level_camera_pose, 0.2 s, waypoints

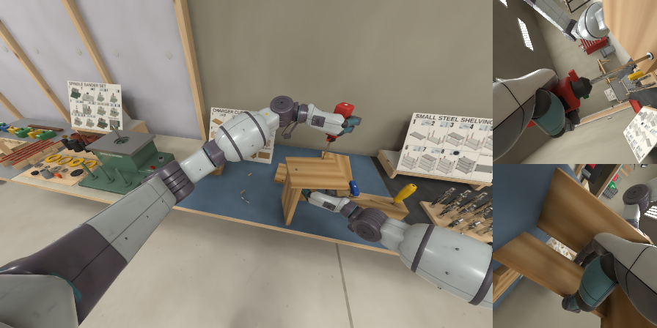R 285 518 495, -1 -1 100, -100 1 -1, 73, tips 21 11 153, 29 104 155, 6 104 155. L 372 260 525, 94 5 33, -33 12 94, 0, tips 13 -57 141, 27 -38 131, 8 -44 97. Base. Head 13 41. Camera 1442, 0 65 76, 100 0 0
R571629374499499600400501499073t500500500i500500500m500500500 L593565381594505533467512594000t500500500i500500500m500500500 B500500500 E500500

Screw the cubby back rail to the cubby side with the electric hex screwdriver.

R571629374497499600400501497059t502543492i500471496m500485497 L593566381596503529471512595000t504482492i499504497m501505495
